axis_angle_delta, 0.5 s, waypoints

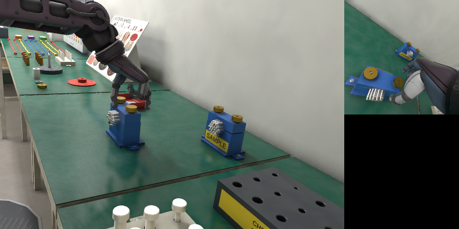R 564 -270 102, 0 0 -100, 100 9 0, 41, tips 12 3 104, 13 76 106, 6 36 62, -8 33 55, -18 33 50. Base. Camera 576 -932 312, 12 94 -32, 99 -9 11

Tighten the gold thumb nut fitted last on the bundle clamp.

position: -5.8 1.3 6.3; gripper: 4.1; thumb: -0.1 -0.1 0.1; index: 0.0 0.0 0.0; middle: 0.0 0.0 0.0; ring: 0.0 0.0 0.0; little: 0.0 0.0 -0.1
